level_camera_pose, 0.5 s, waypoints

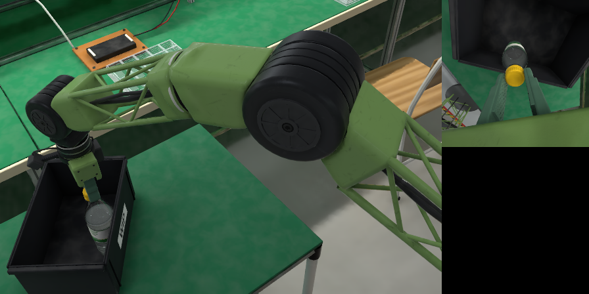R -322 746 625, -3 100 0, -52 -2 86, 30. Base. Camera 1734, -4 70 71, 100 6 0
R419687406497600500448498586030 B500500500

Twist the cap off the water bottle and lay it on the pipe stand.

R419689406500600500412500548000
